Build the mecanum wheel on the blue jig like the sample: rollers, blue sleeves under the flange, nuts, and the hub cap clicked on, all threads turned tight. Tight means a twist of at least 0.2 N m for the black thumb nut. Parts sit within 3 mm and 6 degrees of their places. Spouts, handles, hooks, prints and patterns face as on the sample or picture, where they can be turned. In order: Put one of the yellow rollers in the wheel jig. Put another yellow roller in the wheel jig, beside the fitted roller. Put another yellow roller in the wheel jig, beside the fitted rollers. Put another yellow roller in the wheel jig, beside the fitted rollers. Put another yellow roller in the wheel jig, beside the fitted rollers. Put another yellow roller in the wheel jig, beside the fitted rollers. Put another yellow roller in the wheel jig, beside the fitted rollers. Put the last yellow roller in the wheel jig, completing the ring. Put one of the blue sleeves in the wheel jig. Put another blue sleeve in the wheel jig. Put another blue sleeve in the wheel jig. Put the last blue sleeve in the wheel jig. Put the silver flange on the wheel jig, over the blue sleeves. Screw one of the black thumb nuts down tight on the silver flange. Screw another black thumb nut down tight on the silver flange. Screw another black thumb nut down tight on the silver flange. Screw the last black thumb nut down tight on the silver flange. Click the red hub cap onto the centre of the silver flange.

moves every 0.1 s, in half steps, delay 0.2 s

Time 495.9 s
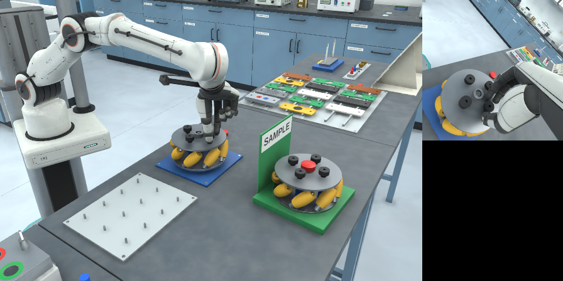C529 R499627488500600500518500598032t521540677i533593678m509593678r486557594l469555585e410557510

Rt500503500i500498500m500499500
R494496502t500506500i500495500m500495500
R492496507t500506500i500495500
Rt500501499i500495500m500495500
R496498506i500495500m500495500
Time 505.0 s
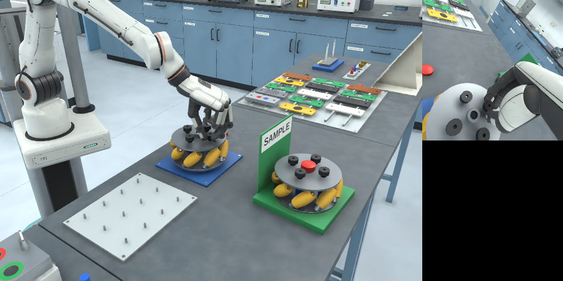C529 R499627487500600500600500500012t514547675i534583679m508577677r486561580l469559572e381528531

Rt502498500i499502500m500501499
Rt502497500i499502500m500502499
Rt504492501i500511500m500513500r500497504l501498504
Rt505494501i500512499m500515500r500496505l500498504
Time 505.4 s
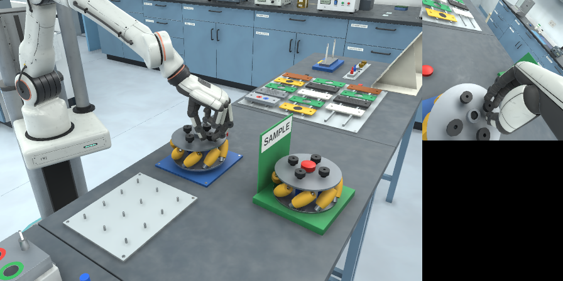C529 R498627487500600500600500499017t513544675i534586679m508580677r486561580l469559572e381527531

Rt505498501i500505499m500512501r500498508l501497508
Rt503502501i500498499m500502501r500499505l501499505
R498486500t502503501r500500503l501500504
R498468500r500500503l501500502
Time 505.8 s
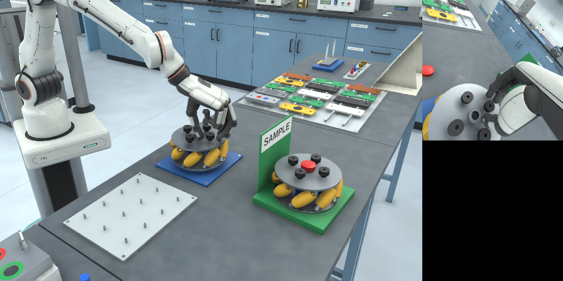C529 R498627487499600500600501499036t519537676i534596678m508595677r486557586l469557578e381527531

R498450500t501501500r500500503l500500502
R496438500r500500503l500500502
R498436500r500500503l500500502
R498450502
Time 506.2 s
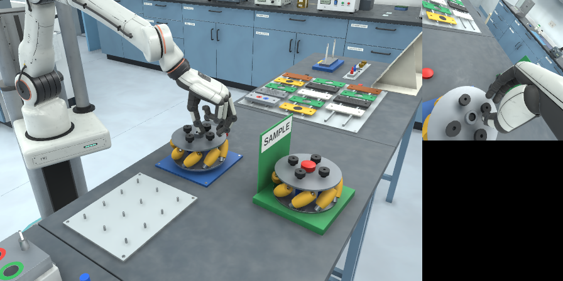C529 R498622487499600500600501499031t521540677i534593678m508593678r486557591l469556582e380527532

R498470502l501499501
hold
hold
hold
